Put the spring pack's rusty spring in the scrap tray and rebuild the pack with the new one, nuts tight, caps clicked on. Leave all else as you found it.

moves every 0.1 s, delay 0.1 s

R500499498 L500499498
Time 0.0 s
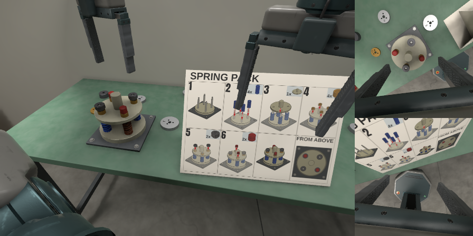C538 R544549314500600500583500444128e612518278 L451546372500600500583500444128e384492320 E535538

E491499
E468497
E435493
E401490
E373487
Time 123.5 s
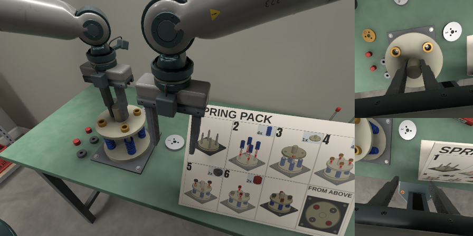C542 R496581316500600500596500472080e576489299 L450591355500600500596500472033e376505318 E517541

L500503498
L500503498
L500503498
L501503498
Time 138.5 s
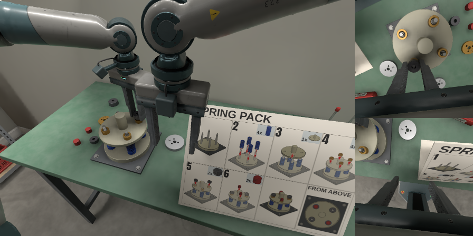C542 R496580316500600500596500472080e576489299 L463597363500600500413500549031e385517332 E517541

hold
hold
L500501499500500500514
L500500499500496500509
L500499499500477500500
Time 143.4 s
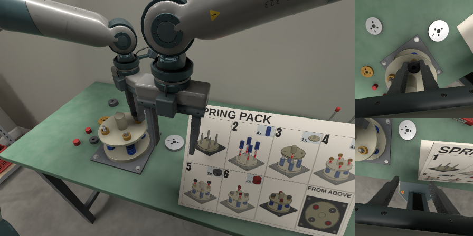C542 R496581316500600500596500472080e575489299 L463598362500600501565500424030e388506329 E517541

L498499498500571501500e496516505
L498499499500571501500
L498499499500572501500
L498499499500572501500e497514505
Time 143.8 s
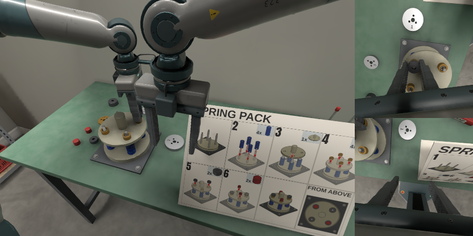C542 R496580316500600500596500472080e575489299 L463598362501600500480500402030e386511330 E517541

L498499500500571501500
L498499500501571501500
L498499501501571501500e497512504
L498499501501570501500
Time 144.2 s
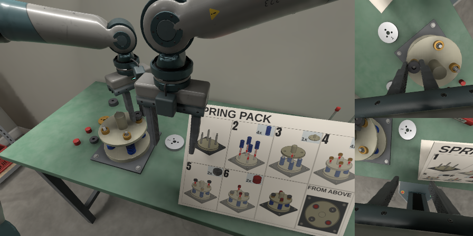C542 R496580316500600500596500472080e575489299 L463598362500600500415500448030e385515331 E517541

L499499501501569500500
L499499501501568500500e501500501
L499499501501567500500
L500499501501553500500
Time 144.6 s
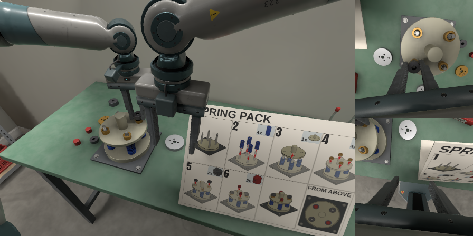C542 R496581316500600500596500472080e576489300 L463598362500600499403500524030e385517332 E517541

L500499501501532500500
hold
hold
hold
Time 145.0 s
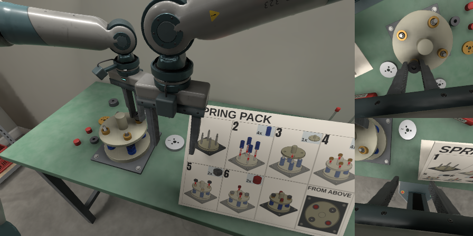C542 R496581316500600500596500472080e576489300 L463598362500600499413500550030e385517332 E517541

hold
L501499499500500500500
hold
hold
hold
L501499499500500500500
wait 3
L501499499500500500514
L501499499500500500510
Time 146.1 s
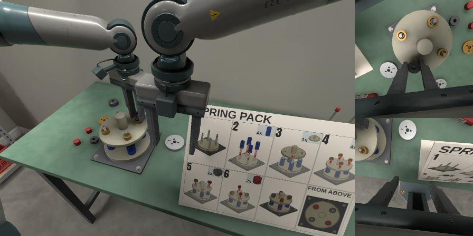C542 R496581316500600500596500472080e576489299 L463598362500600499414500550042e385517332 E517541

hold
hold
L500499498500498500500
L500499499501482500500e503492498
L501499501501460500500
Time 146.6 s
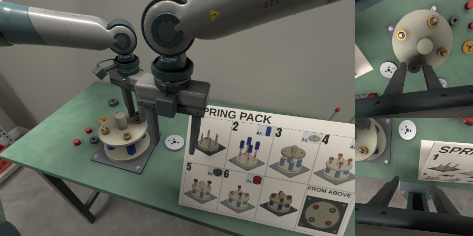C542 R496581316500600500596500472080e576489299 L463598362500600499413500549040e385516332 E517541

L501498501501442500500
L501498500500433500500e506488498
L500498499500430500500
L500499499500429500500
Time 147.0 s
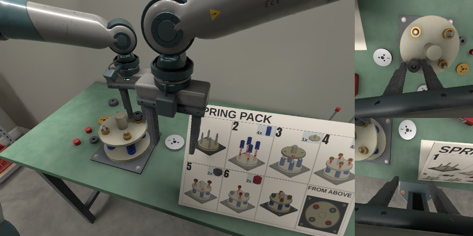C542 R496580316500600500596500472080e576489299 L463598362500600500401500488040e386511330 E517541

L500498499500429500500e506488498
L501499498500429500500
L501498498500429500500
L501499498500429501500e509486498
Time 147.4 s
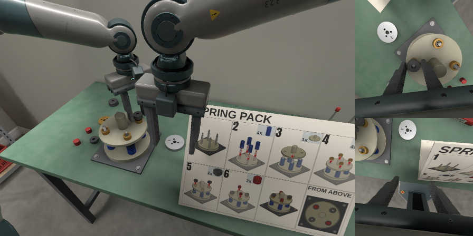C542 R496581316500600500596500472080e576489299 L463598363501600500432500426040e387508329 E517541

L501498499500429501500
L501499499500429500500
L500499499500429500500
L500499499500429500500e510484496
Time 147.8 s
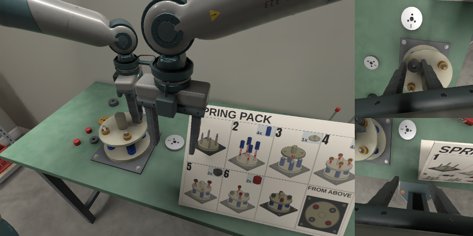C542 R496581316500600500596500472080e576489299 L463598362500600500518500402040e391501327 E517541

L500498499500429500500
L501499499500428500500
L501499499500429500500
L501499498500429500500
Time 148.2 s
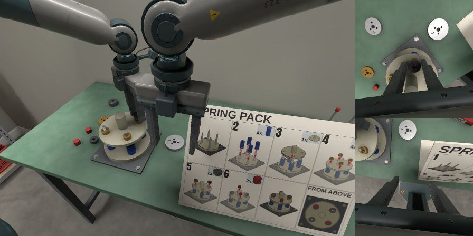C542 R496581316500600500596500472080e576489299 L463598363500600500584500446040e395495325 E517541

L501498499500429500500
L500498499500429500500e519479494
L500498499500429500500
L500499499500429500500
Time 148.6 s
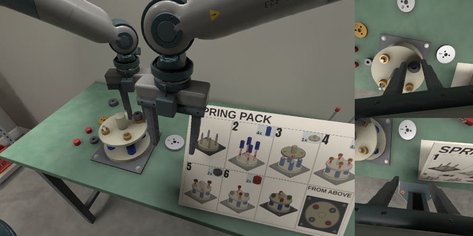C542 R496581316500600500596500472080e576489299 L463598363500600500597500524040e401487323 E517541

L501499498500429500500e519484495
L501499499500429500500e512491497
L501499498500445500500e504498500
L500499499500467500500
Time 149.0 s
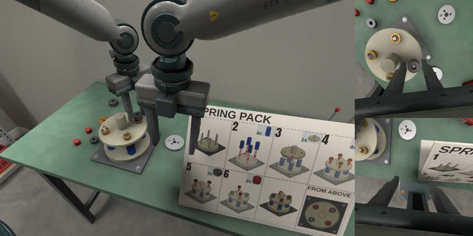C542 R496581316500600500596500472080e575489299 L463598363500600500550500587040e406482321 E517541

hold
L500498499501497500460
hold
L501498499
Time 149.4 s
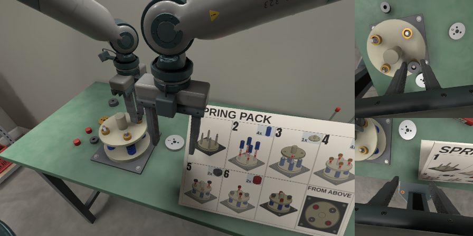C542 R496581316500600500596500472080e576489299 L463598362500600500532500595031e406482321 E517541

L501498499500500500500
hold
L502499499500516500500e483520510
L502499498500539500500e462545519
L501499499500558500500e455556521
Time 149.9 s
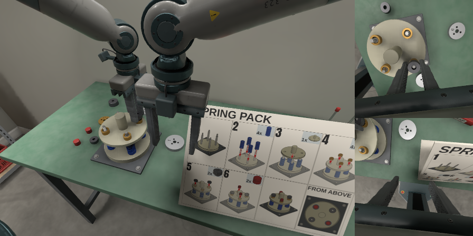C542 R496581316500600500596500472080e576489299 L463598363500600500535500594031e405483321 E517541

L501499499500567499500
L501499499500570499500
L501499498500572500500e485527509
L501499498500571500500
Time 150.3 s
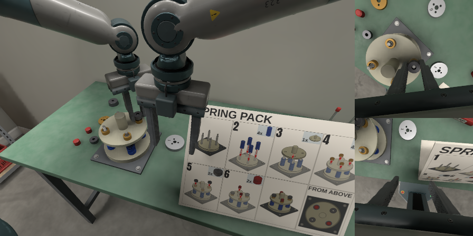C542 R496581316500600500596500472080e576489299 L463598362500600500592500540031e392499327 E517541

L500499498500570500500
L500499498500569500500
L500499498500570500500
L500499498500570500500
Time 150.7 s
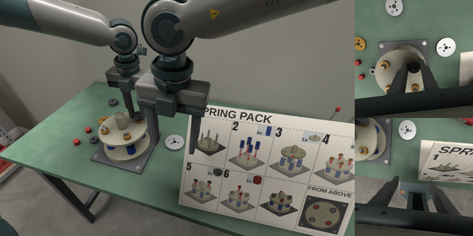C542 R496580316500600500596500472080e576489299 L463598362500600500596500471031e390504328 E517541

L499499498500571500500
L499499498500571500500
L499499499500571500500
L499499499500571500500e496516506
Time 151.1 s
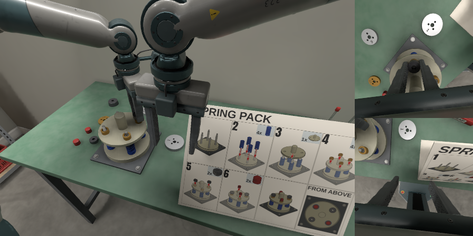C542 R496580316500600500596500472080e575489299 L463598362500600500545500411031e387508329 E517541

L499499499500571501500
L499499499500571501500
L499499500500571501500e497514505
L499499500500571501500
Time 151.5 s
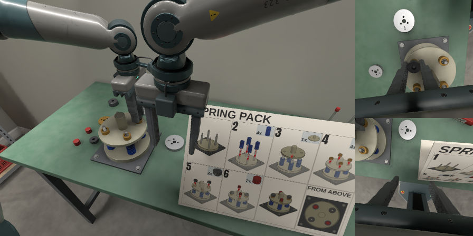C542 R496581316500600500596500472080e575489299 L463598362500600500466500406031e386512331 E517541

L499499500500571500500
L499499500501571500500e498513504
L499499500501570500500
L499499500501569500500e500502501
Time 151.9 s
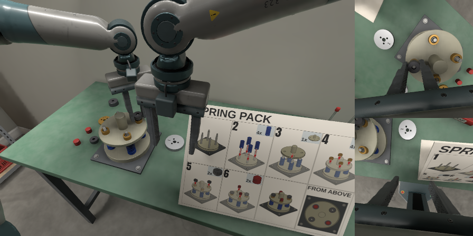C542 R496581316500600500596500472080e576489299 L463598362500600500405500470031e385517332 E517541

L500499501501568500500
L500499501501558500500
L500499501501538500500
hold
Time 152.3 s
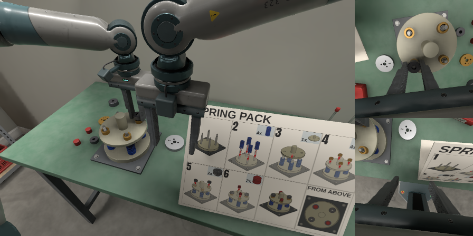C542 R496581316500600500596500472080e576489300 L463599362500600500409500541031e385517332 E517541

hold
hold
hold
L501499499500500500500
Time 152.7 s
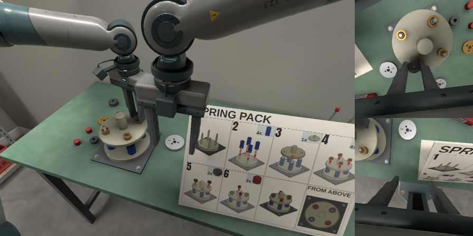C542 R496581316500600500596500472080e576489300 L463599362500600500414500550031e385517332 E517541

hold
hold
hold
L501499499500500500500
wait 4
L501499499500500500515
L501499499500500500509
hold
hold
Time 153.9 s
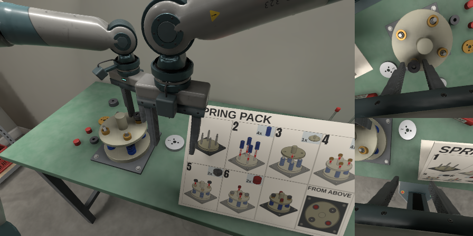C542 R496581316500600500596500472080e576489299 L463599362500600500414500551039e385517332 E517541

L500499498501487500500e502494499
L500499499501466500500
L500498500501446500500
L500498500500435500500
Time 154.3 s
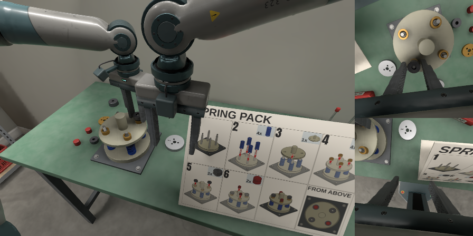C542 R496581316500600500596500472080e576489299 L463599362500600500405500532040e385514331 E517541

L501498500500430500500e505489498
L501498499500429500500
L501499499500428500500
L500499499500428500500
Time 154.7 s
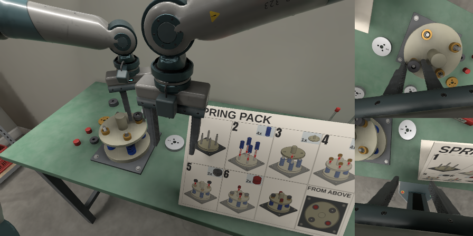C542 R496581316500600500596500472080e576489299 L463599362500600500411500455040e387510330 E517541

L501499499500428500500e507487497
L501498498500428500500
L501498499500428500500
L500499499500428500500e509485497
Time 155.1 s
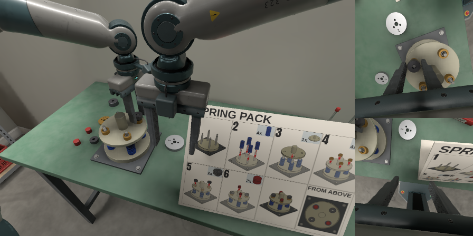C542 R496581316500600500596500472080e576489299 L463598363500600500463500407040e388506329 E517541

L500499499500428500500
L500499498500429500500
L501498499500429500500e512483496
L501498498500428500500
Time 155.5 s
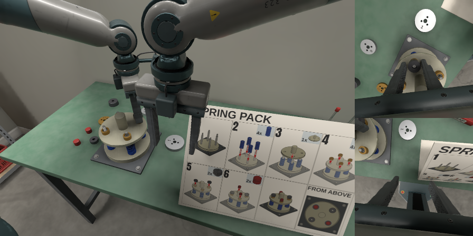C542 R496581316500600500596500472080e576489299 L463599363500600500543500410040e391500327 E517541

L501498499500428500500
L500499499500428500500
L501499499500428500500
L500499499500428500500
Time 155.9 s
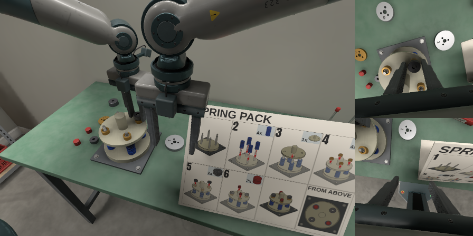C542 R496581316500600500596500472080e576489299 L463598363500600500595500470040e396493325 E517541

L501499499500429500500e521479494
L500498498500429500500
L500499498500439500500
L500498499500460500500
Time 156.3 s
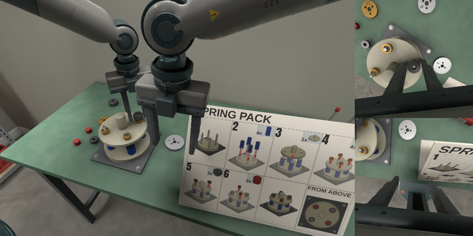C542 R496581316500600500596500472080e576489299 L463598363500600500581500558040e404484322 E517541

L501499499500481500500
hold
L500499499500499500460
hold
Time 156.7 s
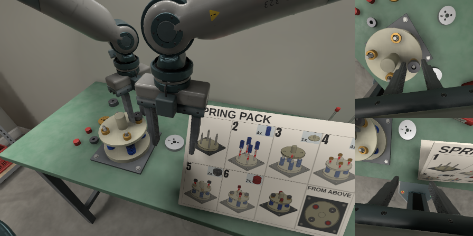C542 R496581316500600500596500472080e576489299 L463598363500600500564500577040e406482321 E517541

hold
hold
L501499498500510500500e488514507
L502499498500532500500e467538516
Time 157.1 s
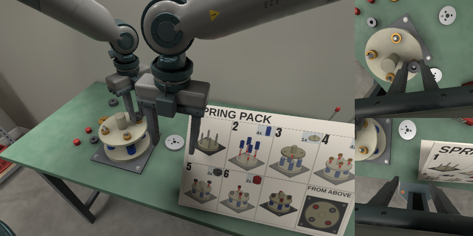C542 R496581316500600500596500472080e575489299 L462598363500600500566500575030e405483321 E517541

L501499498500552500500e456554521
L501499498500565500500
L501499498500569500500
L501499498500570500500e483529510
